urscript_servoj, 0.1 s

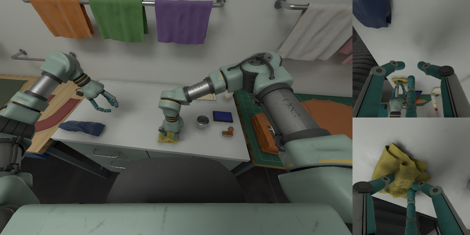R joints 95 7 -114 106 -115 82 -10, 405 10 437, -1 -5 -100, -11 -99 5, 29, tips 0 -48 146, 8 5 146, -8 5 147. L joints 63 52 -47 81 136 -125 -86, 525 334 528, -4 -38 -92, 91 37 -19, 32, tips 0 24 147, 21 -12 147, -21 -12 147. Torso joints 346. Base. Head 0 52. Camera 101 2 973, 62 0 -79, 0 -100 0
servoj([1.6512, 0.1304, -1.9839, 1.8433, -2.0036, 1.4301, -0.1696]) # right
rq_move(203) # right
set_thumb([0.000, -0.048, 0.146]) # right
set_index([0.008, 0.005, 0.146]) # right
set_middle([-0.008, 0.005, 0.147]) # right
servoj([1.1039, 0.8998, -0.8277, 1.4174, 2.3666, -2.1837, -1.5073]) # left
rq_move(197) # left
set_thumb([0.000, 0.024, 0.147]) # left
set_index([0.021, -0.012, 0.147]) # left
set_middle([-0.021, -0.012, 0.147]) # left
set_torso([0.346])
set_base([0.000, 0.000, 0.0000])
set_head([-0.0023, 0.9019])

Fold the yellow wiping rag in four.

servoj([1.6499, 0.1267, -1.9866, 1.8391, -2.0029, 1.4319, -0.1711]) # right
rq_move(198) # right
set_thumb([0.000, -0.052, 0.146]) # right
set_index([0.009, 0.005, 0.146]) # right
set_middle([-0.009, 0.005, 0.146]) # right
